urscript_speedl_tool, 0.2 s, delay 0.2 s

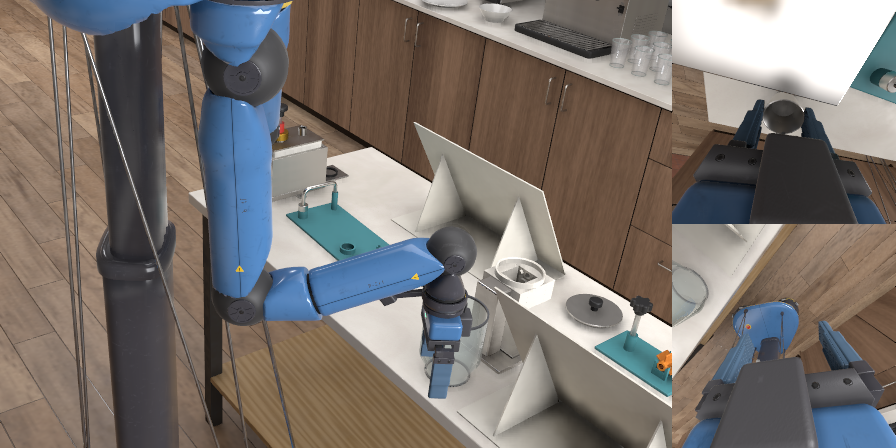R 215 874 1087, 0 100 0, 2 0 -100, 94. L -156 1000 1963, 0 100 0, 66 0 -75, 54. Base. Camera 1067, 3 49 87, 100 -6 0

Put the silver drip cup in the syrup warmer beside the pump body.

speedl(in_tool([0.000, 0.000, 0.000, 0.00, 0.00, 0.00]), a=5) # right
rq_move(0) # right
speedl(in_tool([0.072, 0.156, -0.133, -0.03, 0.03, -0.44]), a=5) # left
rq_move(135) # left
set_base([0.000, 0.000, 0.00])
